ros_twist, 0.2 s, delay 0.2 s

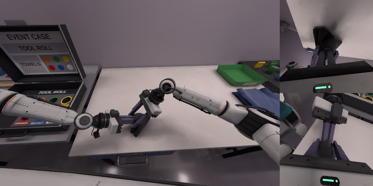R 374 65 895, -27 58 -77, 91 42 0, 59. L 385 41 884, 36 -78 -51, 74 58 -36, 8. Base. Head 5 48. Camera 149 7 1365, 67 6 -74, 9 -100 0

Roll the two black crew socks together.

right_twist: {linear: {x: 0.000, y: 0.000, z: 0.000}, angular: {x: 0.00, y: 0.00, z: 0.00}}
right_gripper: {position: 0.059}
left_twist: {linear: {x: -0.004, y: 0.015, z: 0.013}, angular: {x: 0.00, y: 0.00, z: 0.00}}
left_gripper: {position: 0.009}
cmd_vel: {linear: {x: 0.000, y: 0.000}, angular: {z: 0.00}}
head: {pan: 0.00, tilt: 0.00}
